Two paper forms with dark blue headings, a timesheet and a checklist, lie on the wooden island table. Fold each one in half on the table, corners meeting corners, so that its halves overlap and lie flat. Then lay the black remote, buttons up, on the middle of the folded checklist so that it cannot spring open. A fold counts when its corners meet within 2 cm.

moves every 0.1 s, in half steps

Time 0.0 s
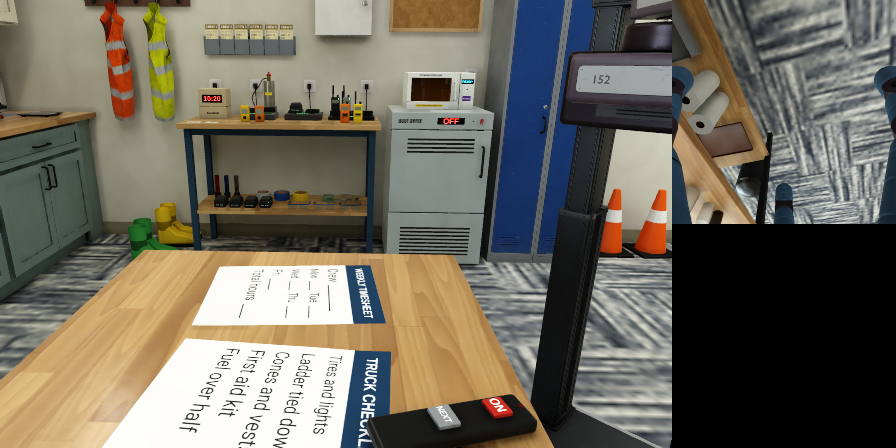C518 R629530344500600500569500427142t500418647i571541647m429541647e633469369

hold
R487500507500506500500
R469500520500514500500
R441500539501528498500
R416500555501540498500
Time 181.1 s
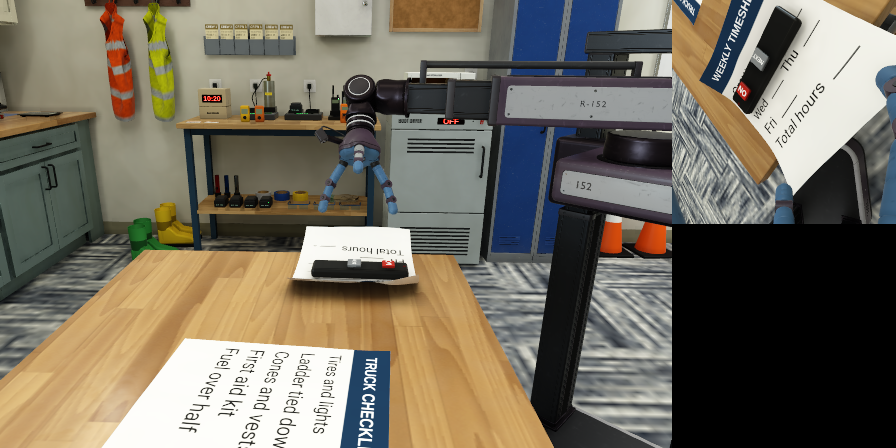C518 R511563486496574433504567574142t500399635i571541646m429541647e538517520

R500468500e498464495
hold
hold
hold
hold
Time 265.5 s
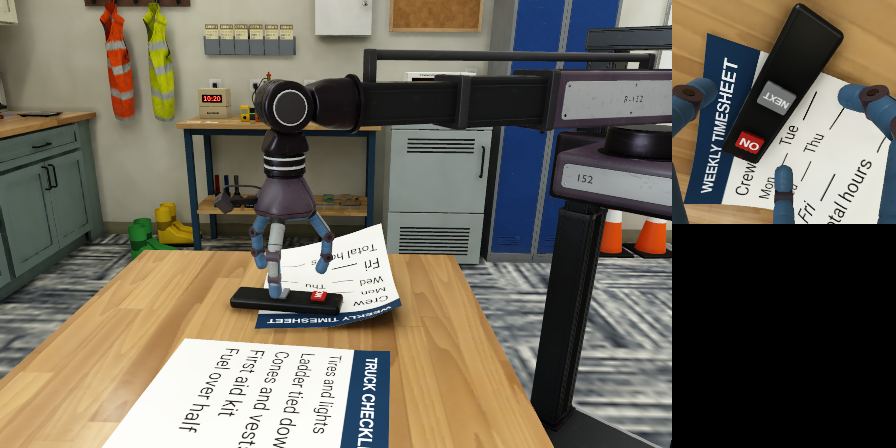C518 R482577425499600500515500599098t500437647i547527647m454526647e505515434

Rt500510500i497498500m503499500
Ri499500500m501500500
Rt500504500i489494499m511494499
Rt500499500i498499500m501499500
Rt500503500
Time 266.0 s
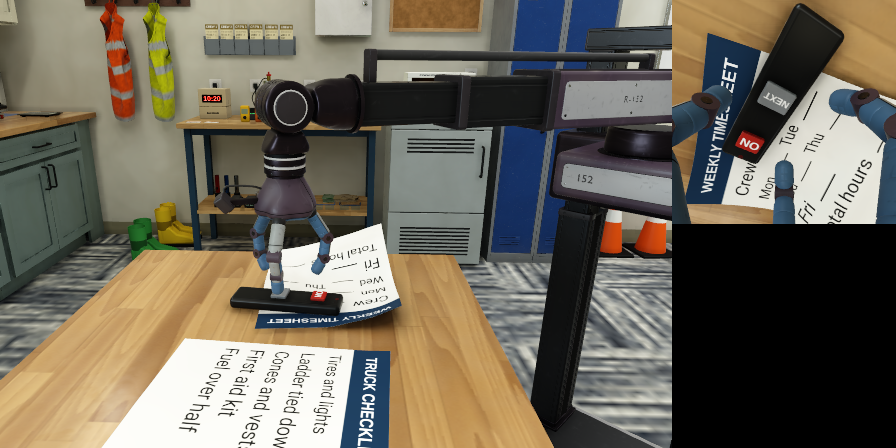C518 R482577425499600500515500599081t500447647i540523646m460523646e506515434

R500506500
R500518500e500518500
R500536500i501501500e500534500
R500548500e500548500
R500548500e500548500
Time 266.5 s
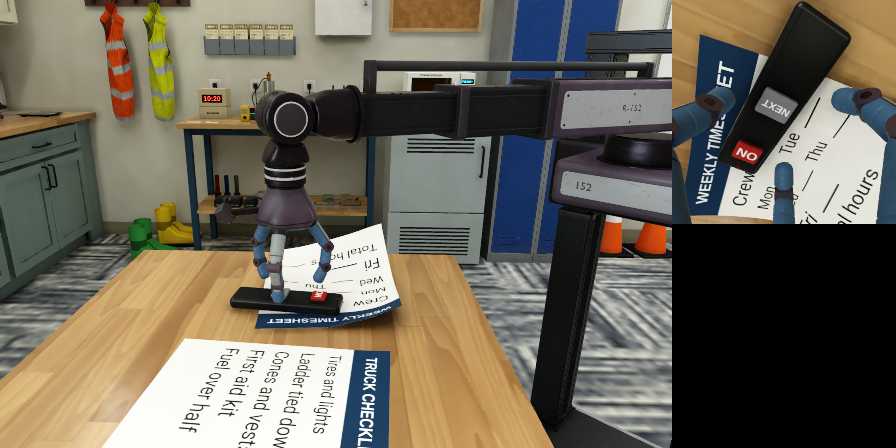C518 R482582425499600500515500599084t500449647i543525647m457525647e506520434

R500536500e500536500
hold
hold
hold
hold
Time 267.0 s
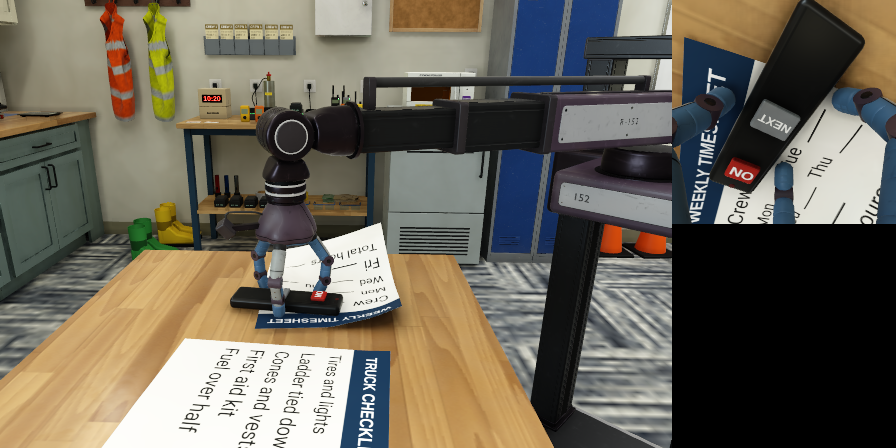C518 R482586425499600500515500599084t500449647i543525647m457525647e506525434

Rt500504500i496498500m504498500
Rt500505500i496497500
Rt500505500i496497500m504498500
Rt500505500i496497500m504497500
Rt500505500i496498500m504497500
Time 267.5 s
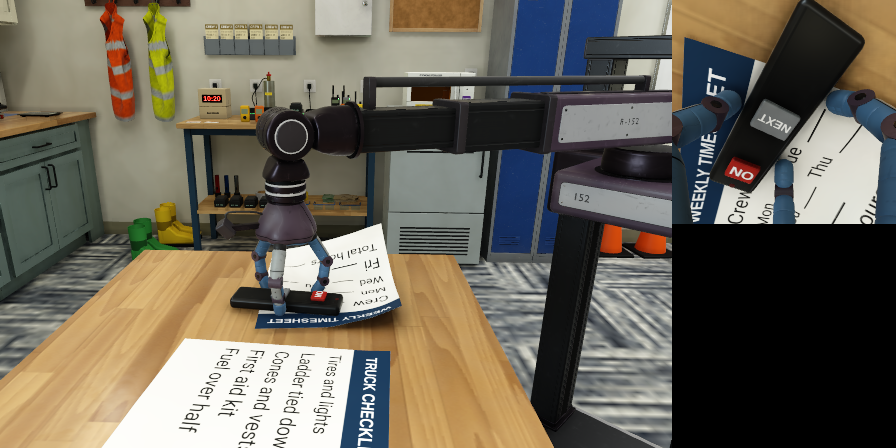C518 R482586425499600500515500599074t500455647i539522647m461523647e506525434

Rt500505500i495498500m504497500
Rt500505500i495498500m505498500
Rt500501500i495497500m505498500
Ri496497500m505497500
Ri501500500m504497500
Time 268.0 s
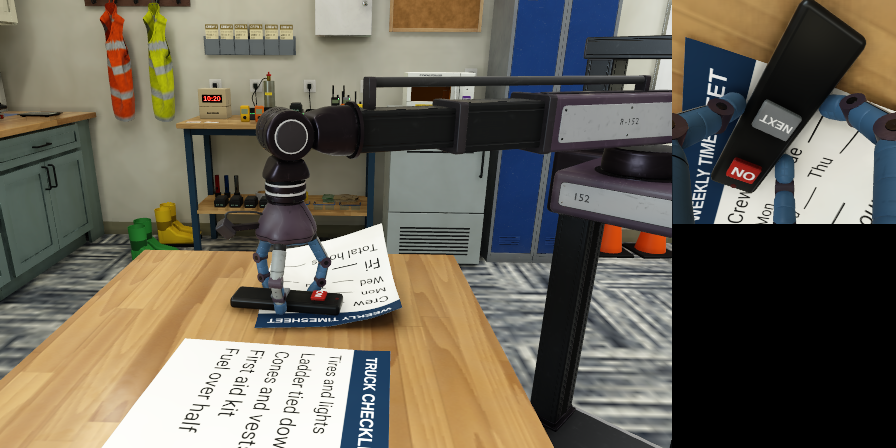C518 R482586425499600500515500599064t500458647i533520647m467520647e506525434

Rm504497500
Rm505497500
Rm505496500
hold
Rt500501500m505496500
Rt500507498i493496498m507494497
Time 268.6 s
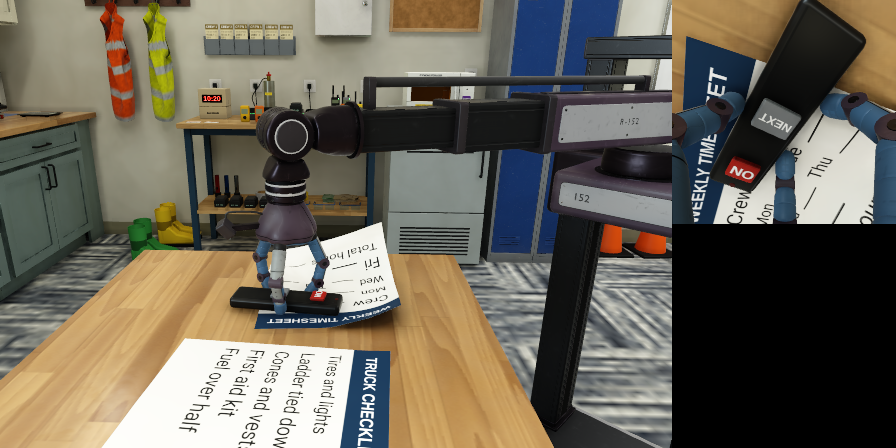C518 R482586425499600500515500599063t500457647i535520647m471518648e506525434

Rt500514497i484490496m515490494
Rt500521494i477486491m522486489
Ri483489493m520485490
Rt500523494i488489495m515484493
Rt500521494i495490497m509483494
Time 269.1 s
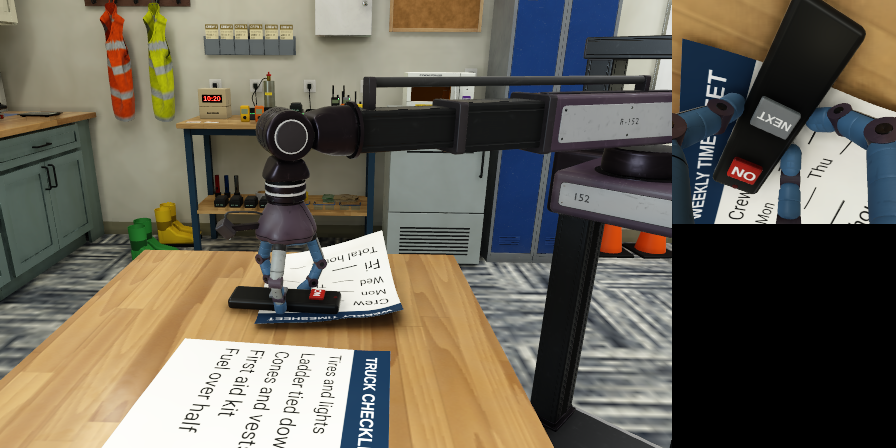C518 R482586425499600500515500599046t500459647i521516643m482518644e506525434

Ri496489498m507482495
Ri496488497m507481494
Rt500522494i496488497m506480494
hold
Ri497488497m505480494
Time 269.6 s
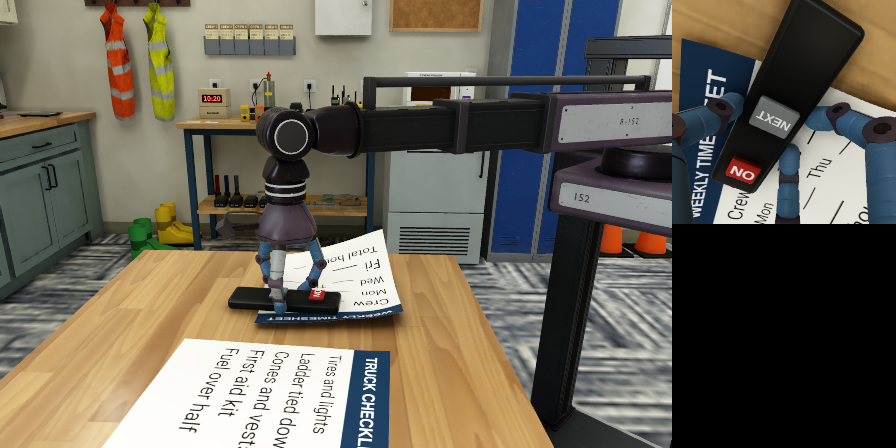C518 R482586425499600500515500599046t500458647i521515644m481516644e506525434

Ri498488498m505480494
hold
Ri500488498m504479494
hold
R500496500
R500486500i501487498m504480495e500486500
R500468500e500468500
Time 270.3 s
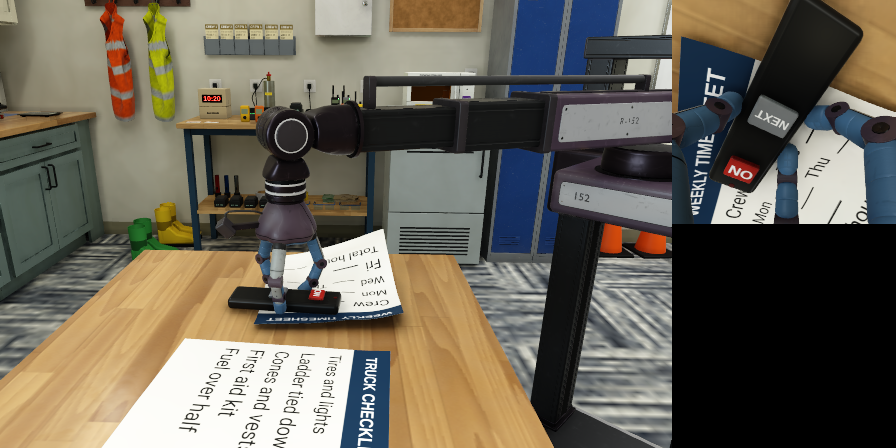C518 R482586425499600500515500599046t500457647i521514644m481515645e506524434

R500456500e500456500
R500452500i502487498m503481495e500452500
R500464500e500464500
hold
hold
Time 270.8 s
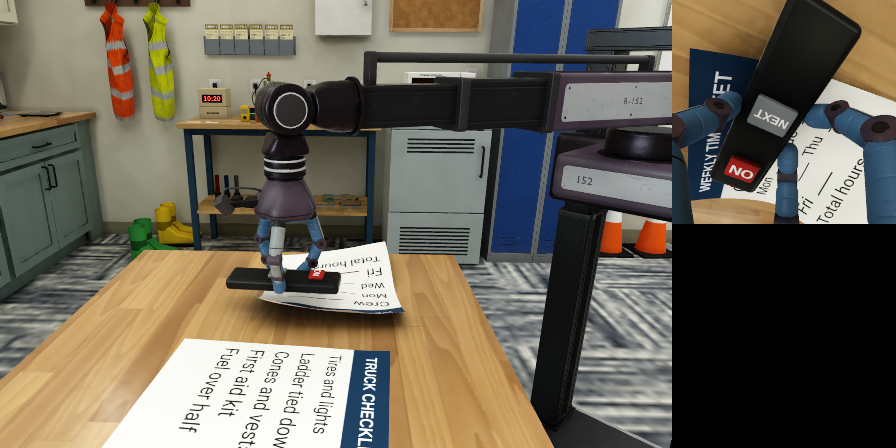C518 R482577425499600500515500599046t500456647i522513644m481515645e506516434

hold
hold
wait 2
R500492500e500492500
R500478500e500480500
R500468500e500470500
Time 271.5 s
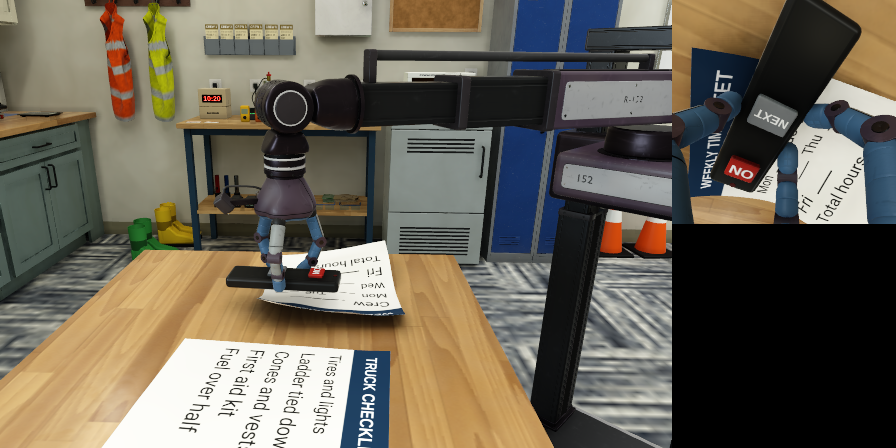C518 R482576425499600500515500599046t500456647i522513644m481515645e505515434

R500470500e500470500
hold
hold
hold
R482500504
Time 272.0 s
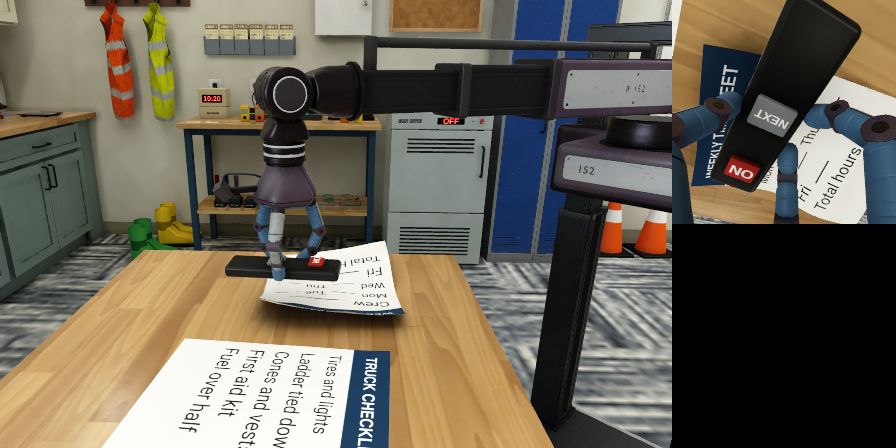C518 R482573425499600500515500599046t500456647i522513644m481515645e505511434

R462500507
R432500514
R411500519
R398500521498500499500
R394500521
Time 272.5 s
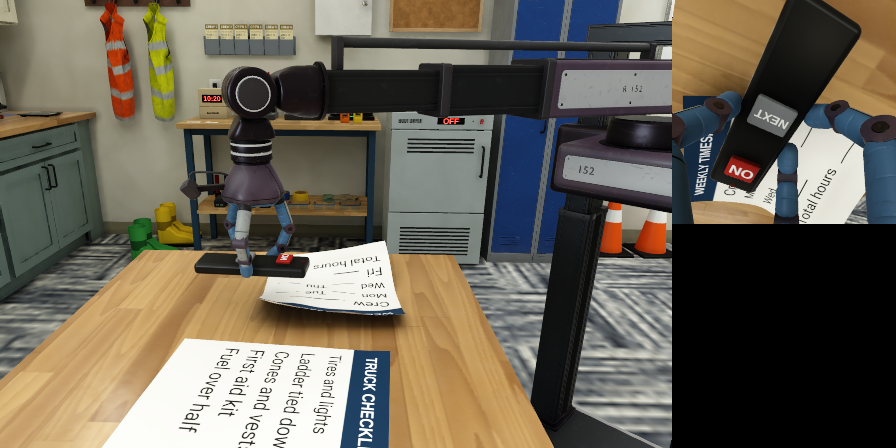C518 R467573428500600500515500599046t500456647i522513644m481515645e491511436

R394500521
R394498521
R396498522
R398500521
R414500518
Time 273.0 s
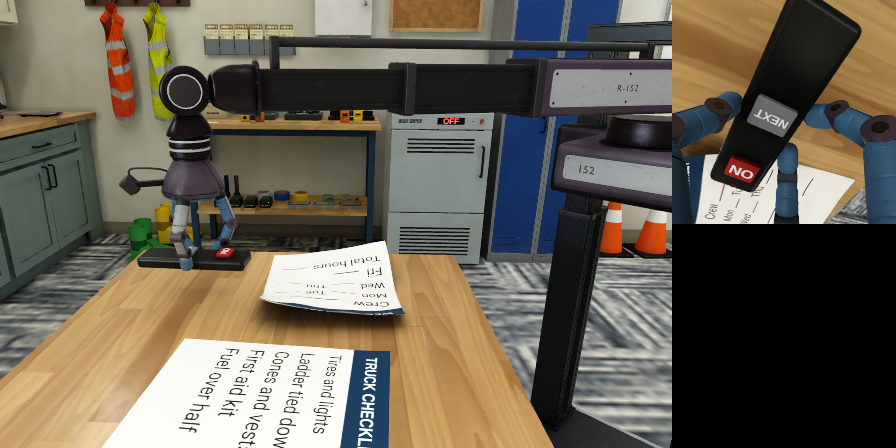C518 R444572433500600500515500599046t500456647i522513644m481515645e468511440

R433500515
R461500509
hold
hold
hold
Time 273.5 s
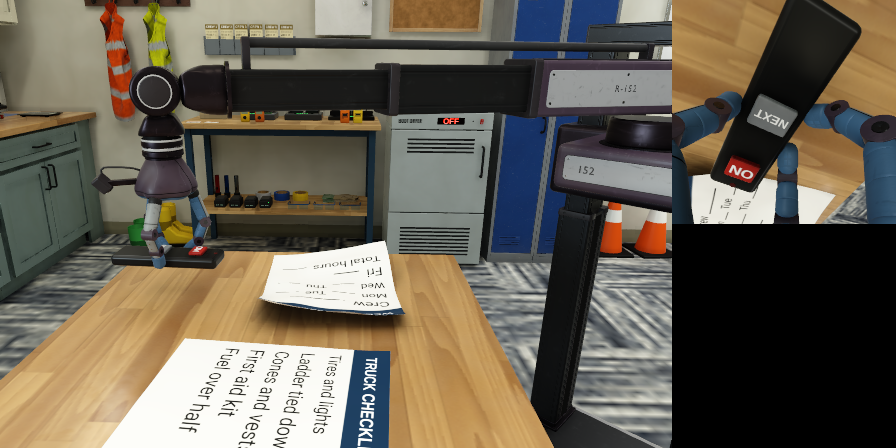C518 R435573436500600500515500599046t500456647i522513644m481515645e459511442

hold
hold
R500504500
R500516500e498518499
R500536500e498534499
R500552500e498548499
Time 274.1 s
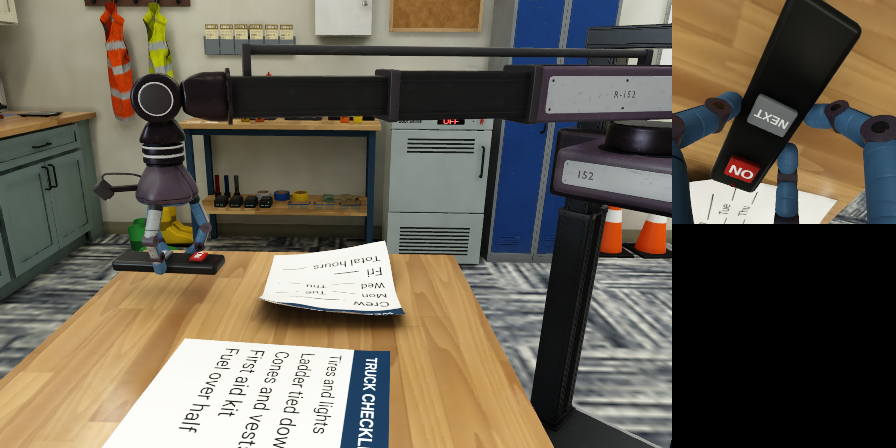C518 R435576435500600500515500599046t500456647i522513644m481515645e459513442

R500562500e498554499
R500560500e498556499
R500550500e498550499
R500532500e498532499
hold
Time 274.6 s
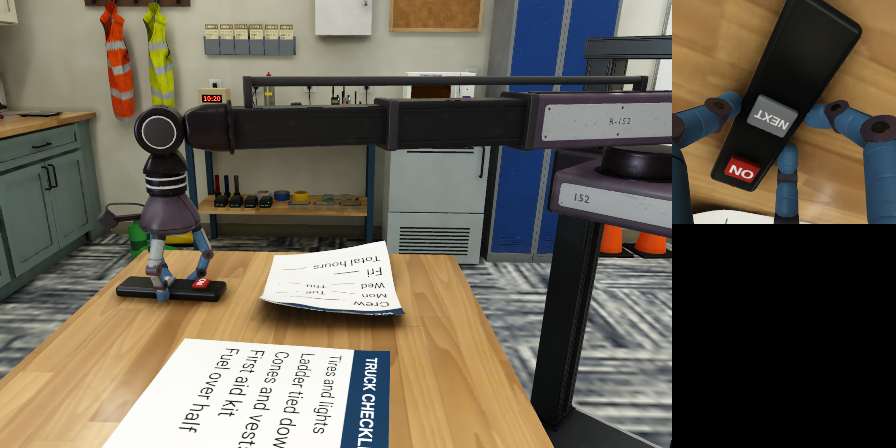C518 R435587435500600500515500599046t500456647i522513644m481515645e459525442

hold
hold
Rt500521495i501490499m503485496
Rt500509499i500496500m502495499
Rt500499500i501500500m499500500
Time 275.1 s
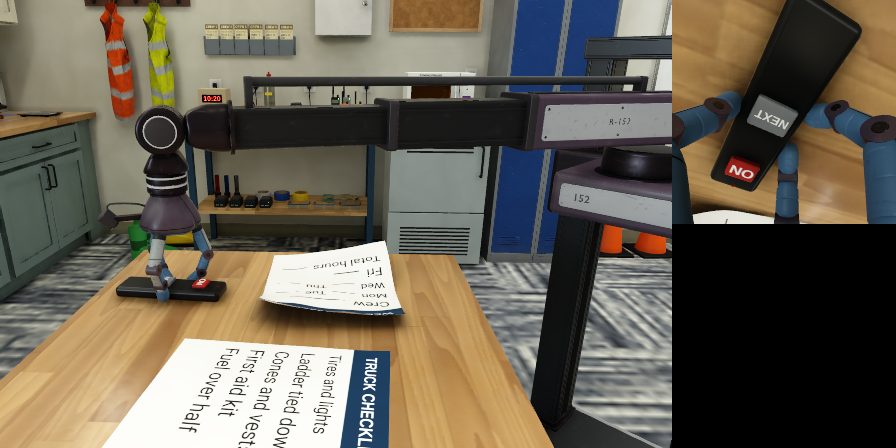C518 R435587436500600499515501599047t500456647i522514645m481516645e460525442

Rt500499500i501500500m499500500
Rt500498500i502500500m498500500
Rt500498500i503501500m497500500
Rt500496500i506502500m494502500
Rt500490500i517509501m481507501
Rt500487500i521511502m475511501
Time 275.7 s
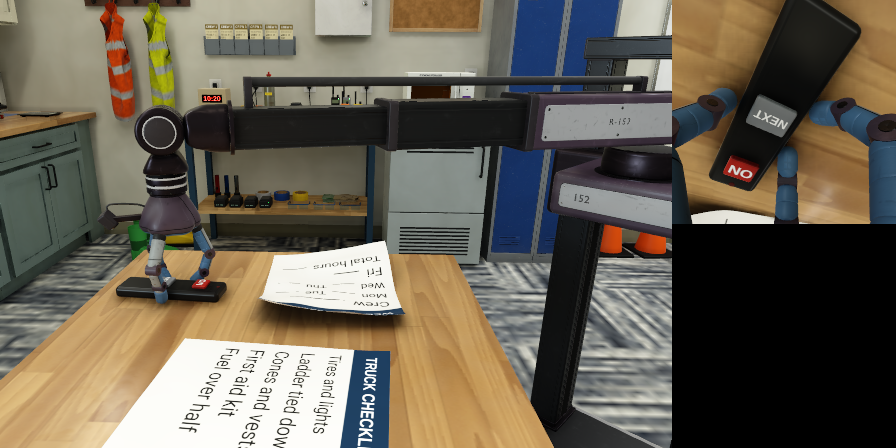C518 R435587435500600500515500599062t500449647i529517645m474518646e459525442

Rt500489500i519510502m478510501
Rt500495499m487506500
Rt500501500
Rt500503500
Rt500504500
Rt500504500m499500500
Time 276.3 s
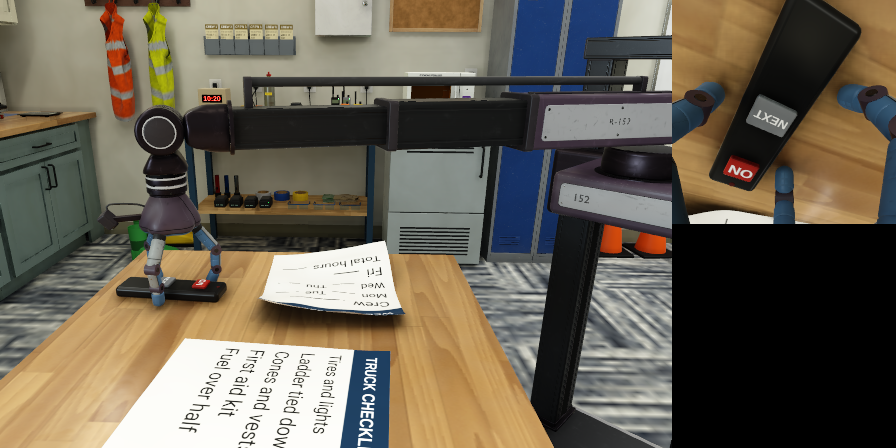C518 R435587435500600500515500599095t500442647i547527647m453528646e459525442

hold
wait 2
R500496500
R500486500e498486499
R500468500e498468499
R500452500e498454499
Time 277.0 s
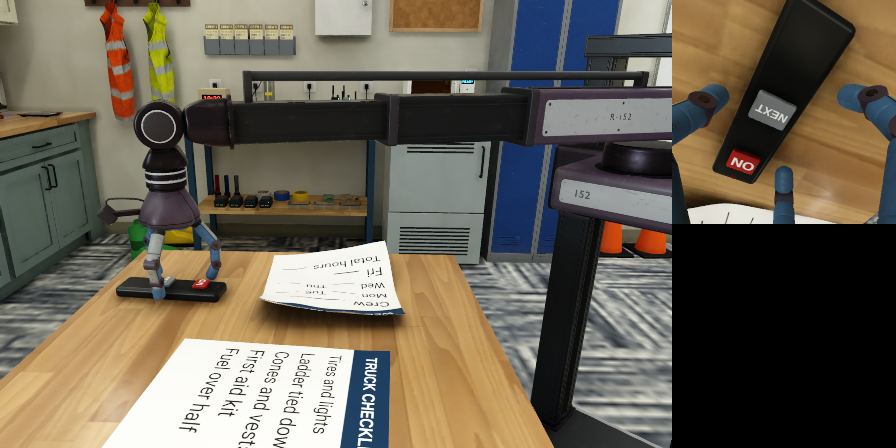C518 R435583436500600500515500599094t500444647i547527647m452528647e459523442

R500444500e498446499
R500450500e498450499
R500466500e498466499
hold
hold
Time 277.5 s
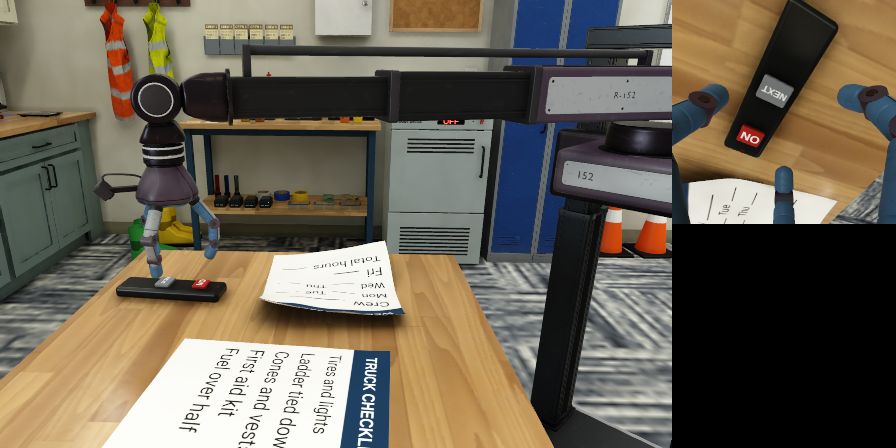C518 R435575436500600500515500599094t500444647i547527647m452528647e459514442

hold
R508500481500492500500t500497500i504502500m497502500
R519500460500484500500t500492500i508505500m492504500
R532500431500472500500t500492500m493504500
R540500412500464500500
R545500402501458498500i502501499
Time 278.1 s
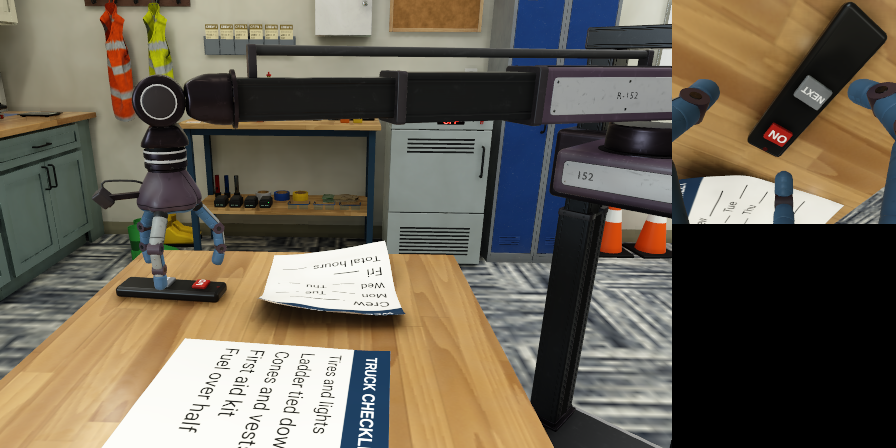C518 R439575425500600500501500600110t500437647i554532647m445531647e463514433

R547500398501456498500
R548500396500456500500
R549500399500456500500
R556500407500456500500
R563500416500456500500
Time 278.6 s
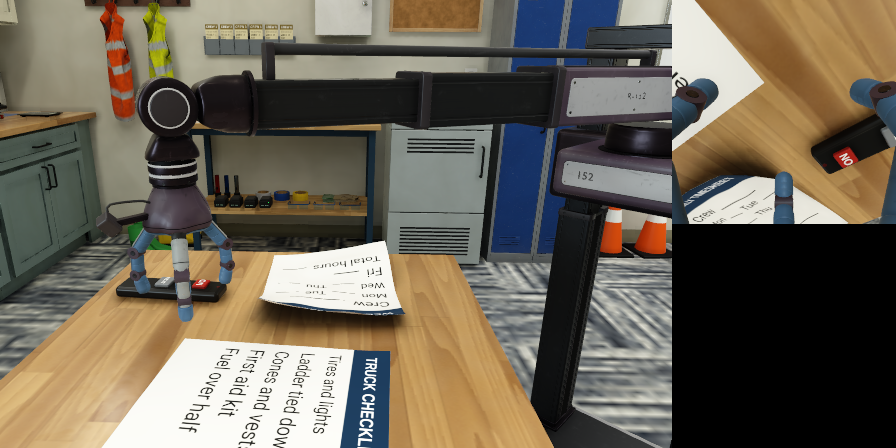C518 R450575403500600501468500595111t500436647i555532646m445532647e473514413

R571500425500456500500
R578500433503458499500
R585500438503458499500
R587500442503456499500
R586500444503456499500
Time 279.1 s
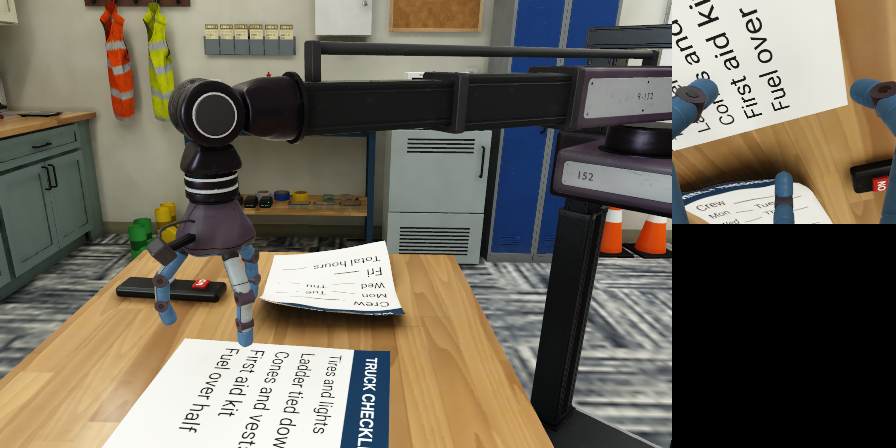C518 R467575387500600502438498579111t500436647i555532646m445532647e489514398

R584500445503458499500
R573500452502464496500
R555500464501472498500
R531500480501484498500
R514500491
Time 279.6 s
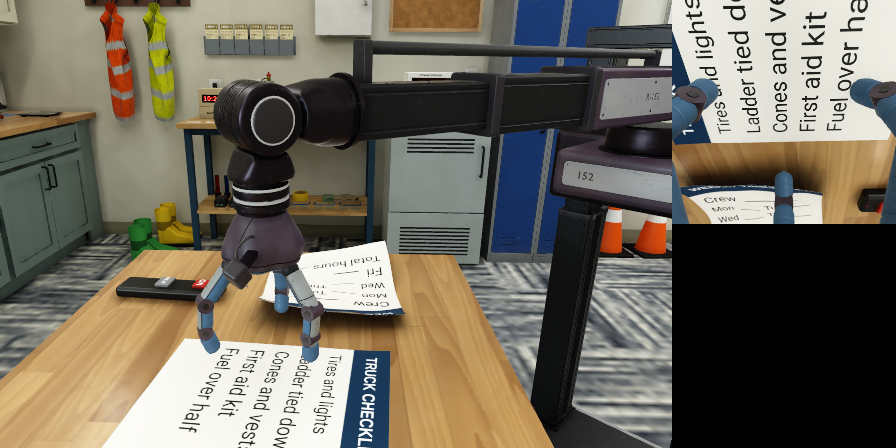C518 R482575378500600504420498560111t500436647i555532646m445532647e502514389

hold
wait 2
Rm500500501
Rm494504499
hold
Rm494504499
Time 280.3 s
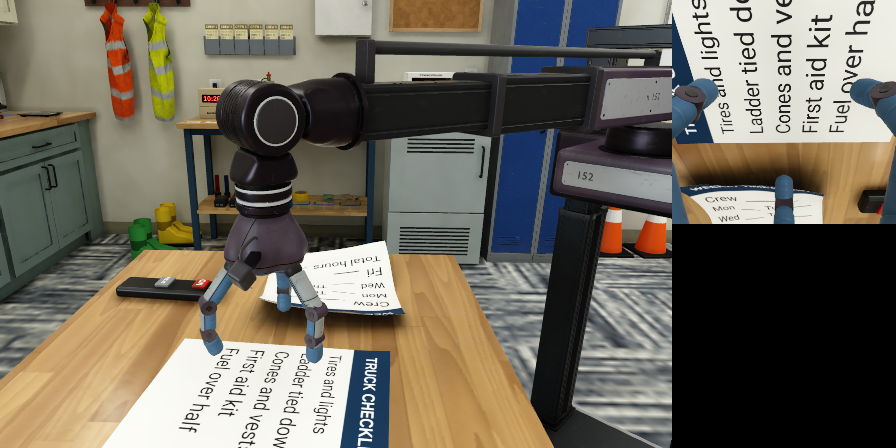C518 R482575377500600504420498560115t500436647i555532646m440535646e502514389

Rm494503498
Rm494503498
Rm494503498
Rm494504498
Rm494504498
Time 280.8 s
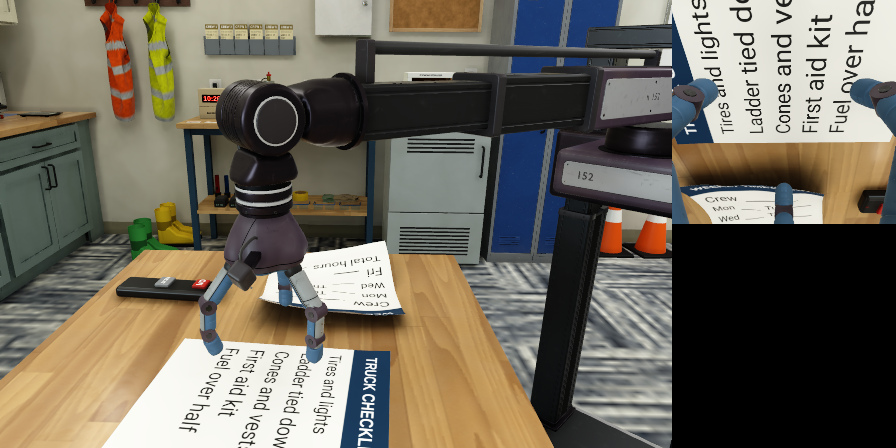C518 R482575377500600504420498560122t500436647i555532646m432539644e502514389

Rm494504498
Rt500501500m494503497
Rm494503497
Rm494503497
R500502500t500501500m494503497
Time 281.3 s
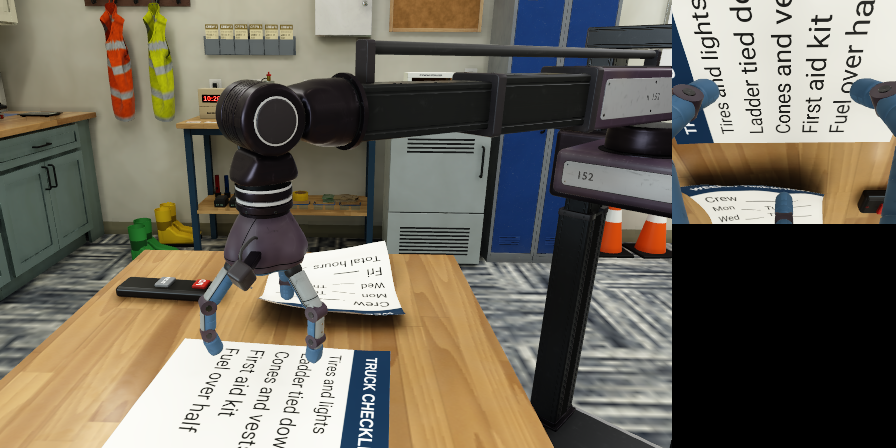C518 R482575377500600504420498560128t500437647i555532646m423544640e502514389

R500510500m494503497e500510500
R500526500t500501499m495503497e500526500
R500544500m496503497e500540500
R500554500t500501499m497502498e500552500
R500550500t500502500e500550500
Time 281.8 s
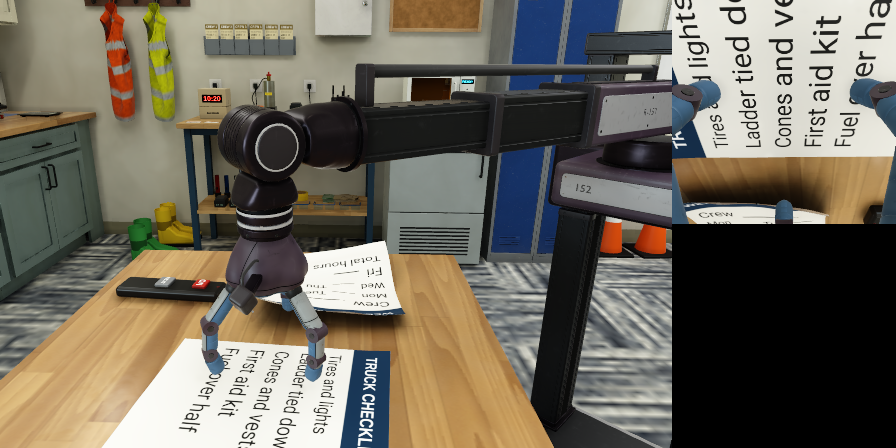C518 R482583377500600504420498560132t500439646i555532646m417548636e502520389

R500536500e500536500
Rm498501499
Rt500501500
hold
Rm499501500
Rm499501500
Rm499501500
Rm498501499
Rm497501499
R500502500m497501498
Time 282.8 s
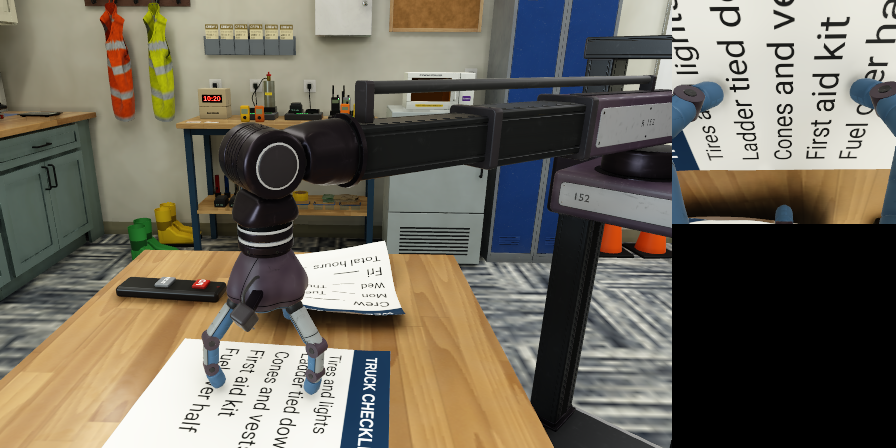C518 R482586377500600504420498560134t500440646i555532646m412551634e502525389

Rm497501498
Rm497502498
Rm498501499
Rm498501499
Rm498501498
Rm498502498
Rt500501500m498502498
Rm499501499
R500502500m499501499
Rm499501499
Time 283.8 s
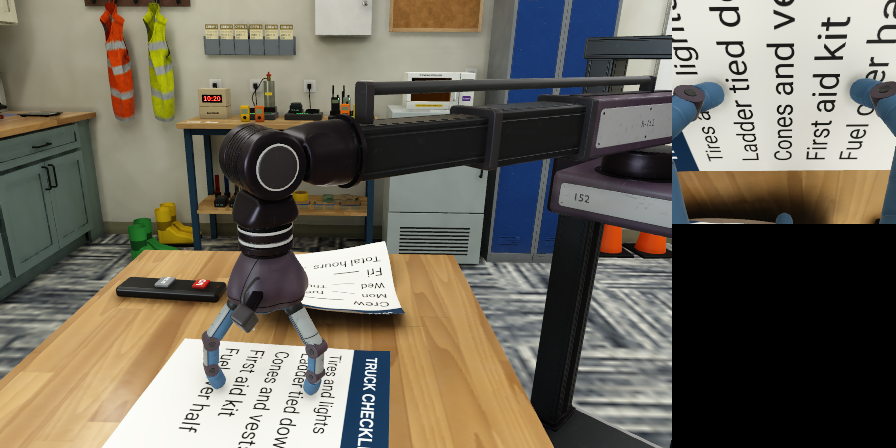C518 R482586377500600504420498560138t500441646i555532646m406555630e502525389

hold
Rm499500499
Rm498500499
Rm499500499
hold
Rm499501499
Rm499501499
hold
R500502500
hold
